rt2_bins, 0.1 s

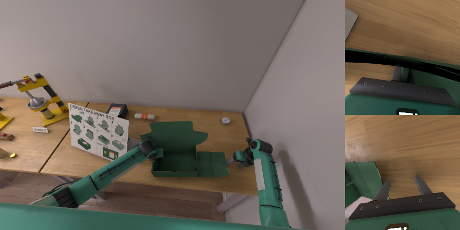R 505 -329 920, -1 31 -95, 2 -95 -31, 70. L 537 132 902, 33 -11 -94, 2 -99 13, 9. Base. Camera 134 5 1732, 67 5 -74, 7 -100 0

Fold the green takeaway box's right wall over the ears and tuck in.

0 128 135 134 139 129 129 93 128 128 128 129 127 129 255 128 128 128
